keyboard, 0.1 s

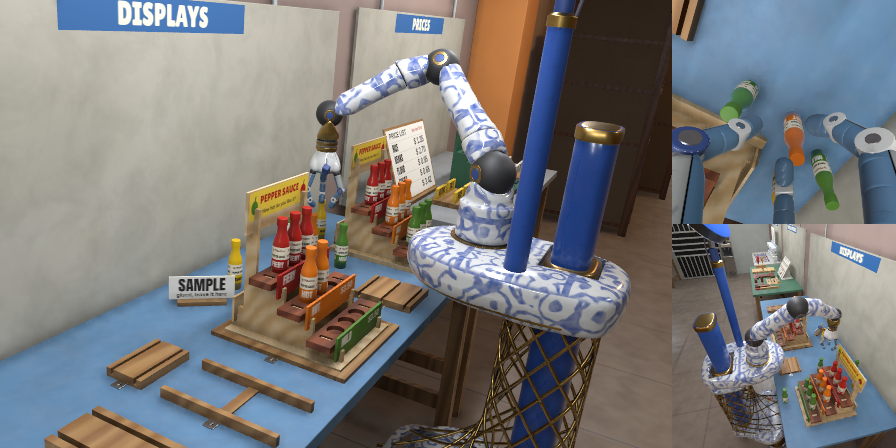R 5 516 1736, 0 100 -1, -88 0 47, 43, tips 0 -30 147, 25 15 147, -25 15 146. Base. Camera 715, 3 32 95, 100 -9 0

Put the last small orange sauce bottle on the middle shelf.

> a5 f7 w18 x1
